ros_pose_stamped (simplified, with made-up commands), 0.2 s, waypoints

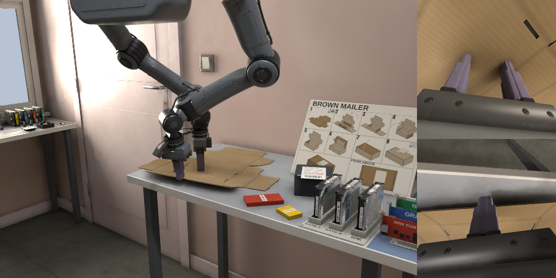R 186 -1 845, 21 2 -98, -8 100 0, 0. L 384 32 815, 1 0 -100, 87 50 0, 50. Base. Camera -906 -747 1307, 84 48 -25, 49 -87 -3
right_pose: {position: {x: 0.1862, y: -0.0009, z: 0.8449}, orientation: {x: -0.039, y: 0.994, z: 0.003, w: 0.106}}
right_gripper: {position: 0.0000}
left_pose: {position: {x: 0.3839, y: 0.0321, z: 0.8152}, orientation: {x: 0.500, y: 0.866, z: 0.000, w: 0.004}}
left_gripper: {position: 0.0497}
base: {forward: 0.0000, left: 0.0000, turn_left: 0.000}

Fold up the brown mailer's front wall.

right_pose: {position: {x: 0.1790, y: 0.0096, z: 0.8347}, orientation: {x: -0.023, y: 0.989, z: -0.007, w: 0.144}}
left_pose: {position: {x: 0.3830, y: 0.0324, z: 0.8091}, orientation: {x: 0.511, y: 0.860, z: 0.000, w: 0.004}}
base: {forward: 0.0000, left: -0.0001, turn_left: 0.000}
